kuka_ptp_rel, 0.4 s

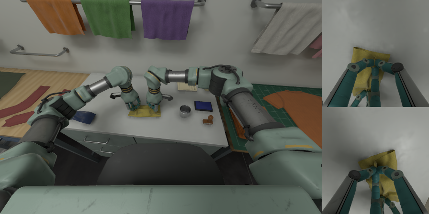R joints 85 6 -99 80 -121 93 92, 511 38 439, 0 3 -100, -71 71 2, 0, tips 0 -5 147, 7 7 147, -5 3 142. L joints 66 33 -69 95 112 -120 -43, 517 169 438, -1 -4 -100, 77 64 -3, 2, tips 0 7 146, 8 -6 147, -9 -6 145. Torso joints 346. Base. Head 0 52. Camera 102 1 972, 62 0 -79, 0 -100 0

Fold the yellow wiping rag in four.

R: PTP_REL {A1 -0.34, A2 -0.42, A3 -0.35, A4 -1.43, A5 0.25, A6 -0.41, A7 -1.89}
R: GRIP(5.8)
L: PTP_REL {A1 -0.56, A2 -0.22, A3 0.15, A4 -0.62, A5 -0.81, A6 0.48, A7 -0.27}
L: GRIP(6.6)
